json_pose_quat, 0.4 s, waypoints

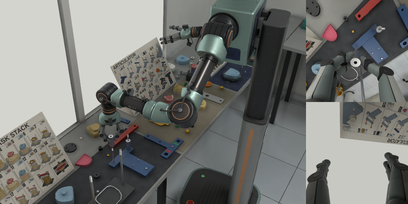R 475 -244 1134, 97 4 -25, -7 99 -12, 126, tips 0 -75 146, 12 74 147, -12 74 147. L 419 486 971, 0 0 -100, -82 -57 0, 9, tips 0 13 145, 12 -14 146, -12 -12 146. Base. Camera -234 1464 2019, 34 -73 -59, -91 -42 0
{"right": {"position": [0.475, -0.244, 1.134], "rotation": [0.613, -0.065, 0.787, -0.027], "gripper": 0.126, "thumb": [0.000, -0.075, 0.146], "index": [0.012, 0.074, 0.147], "middle": [-0.012, 0.074, 0.147]}, "left": {"position": [0.419, 0.486, 0.971], "rotation": [0.001, 0.887, -0.462, -0.001], "gripper": 0.009, "thumb": [0.000, 0.013, 0.145], "index": [0.012, -0.014, 0.146], "middle": [-0.012, -0.012, 0.146]}, "base": [0.000, 0.000, 0.000]}

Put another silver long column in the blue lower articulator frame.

{"right": {"position": [0.474, -0.244, 1.134]}, "left": {"position": [0.416, 0.486, 0.962], "rotation": [-0.017, 0.887, -0.462, 0.011], "gripper": 0.000, "thumb": [0.000, -0.005, 0.137], "index": [0.012, 0.003, 0.138], "middle": [-0.012, 0.004, 0.139]}}
